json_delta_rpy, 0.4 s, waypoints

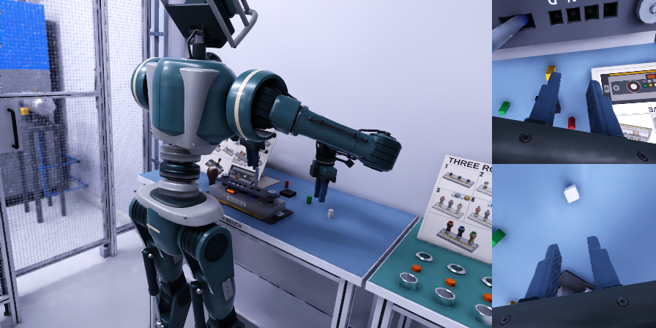R 397 -248 81, 0 0 -100, -63 -78 0, 30. L 339 18 137, 14 -4 -99, 33 94 1, 30. Base. Camera -655 -759 540, 74 60 -30, 65 -76 8

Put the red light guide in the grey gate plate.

{"right": {"position": {"x": 30.3, "y": -36.2, "z": -13.1}, "rotation": {"roll": -0.3, "pitch": -0.2, "yaw": 9.7}}, "left": {"position": {"x": 89.2, "y": -17.7, "z": 4.5}, "rotation": {"roll": -1.8, "pitch": -3.9, "yaw": 31.0}}}
